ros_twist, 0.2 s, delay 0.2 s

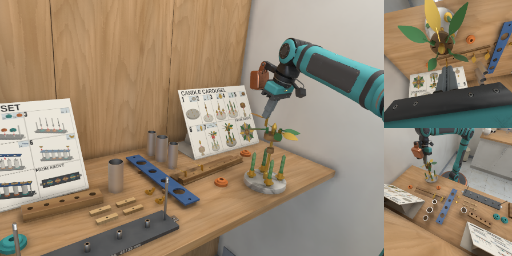R 470 -237 257, 29 -4 -96, 14 99 0, 1. Camera 56 700 517, 59 -74 -32, -77 -64 8

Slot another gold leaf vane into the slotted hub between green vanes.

twist: {linear: {x: 0.000, y: 0.000, z: 0.000}, angular: {x: 0.00, y: 0.00, z: 0.00}}
gripper: {position: 0.000}
